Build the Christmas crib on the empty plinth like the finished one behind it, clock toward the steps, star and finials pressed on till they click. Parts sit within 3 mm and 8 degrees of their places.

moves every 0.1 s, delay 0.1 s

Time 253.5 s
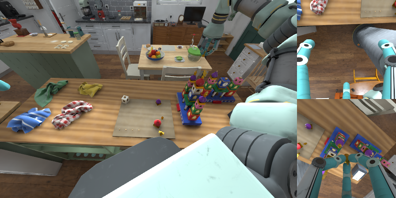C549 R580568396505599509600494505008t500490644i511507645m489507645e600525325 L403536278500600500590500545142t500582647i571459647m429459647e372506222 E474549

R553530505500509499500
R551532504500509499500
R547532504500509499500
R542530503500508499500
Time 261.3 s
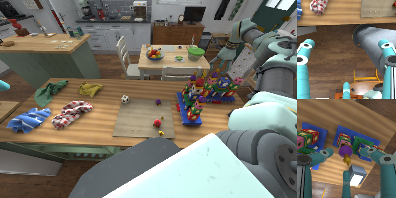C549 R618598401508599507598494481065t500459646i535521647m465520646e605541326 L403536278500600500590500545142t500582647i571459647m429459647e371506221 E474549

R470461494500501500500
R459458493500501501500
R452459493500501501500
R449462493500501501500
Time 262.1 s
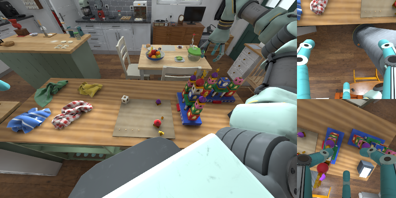C549 R589572397506600508598496479065t500459646i535521647m465520646e601529325 L403536278500600500590500545142t500582647i571459647m429459647e372506221 E474549

R440490492501501502500
R440506492501501502500
R442518492500501502500
R444525492500501502500
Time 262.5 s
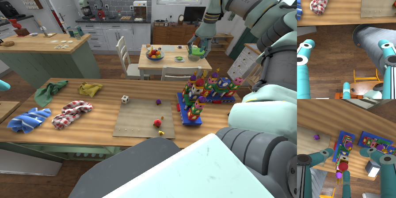C549 R570567395504600508597497478065t500459646i535521647m465520646e596526328 L403536278500600500590500545142t500582647i571459647m429459647e372506222 E474549

R445529493500501502500
R446530493501501502500
R446531493501501502500
R446531492501502502500
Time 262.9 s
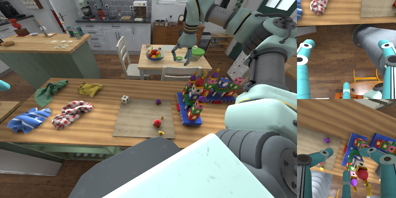C549 R549577393503600508597499476065t500459646i535521647m465520646e590530334 L403536278500600500590500545142t500582647i571459647m429459647e372506221 E474549

R446531492501502503500e471513518
R446531493
R447531493501501502500
R447531493500501502500
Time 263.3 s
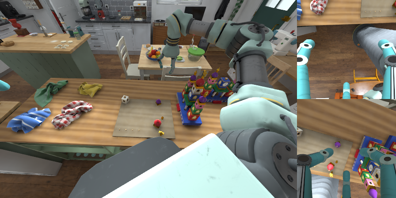C549 R529589390501600509597502474065t500459646i535521647m465520646e581535339 L403536278500600500590500545142t500582647i571459647m429459647e372506221 E474549

R447531493501501502500
R447531493501501502500
R447531493501501502500
R447531493501501502500
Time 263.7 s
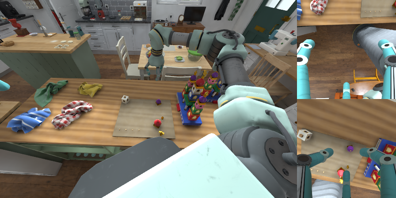C549 R507603388499600510596504473065t500459646i535521647m465520646e568541345 L403536278500600500590500545142t500582647i571459647m429459647e372506221 E474549

R447531493501501502500
R447531493501501502500
R447531493501501502500
R447531493501501502500
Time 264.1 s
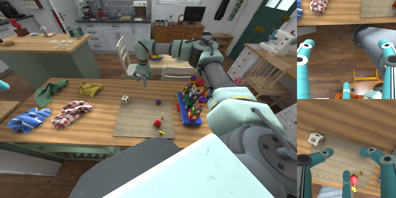C549 R487615386497599510596506471065t500459646i535521647m465520646e552549348 L403536278500600500590500545142t500582647i571459647m429459647e372506221 E474549

R447531493501502502500
R449532493
R453533494501501502500
R460532495501501502500
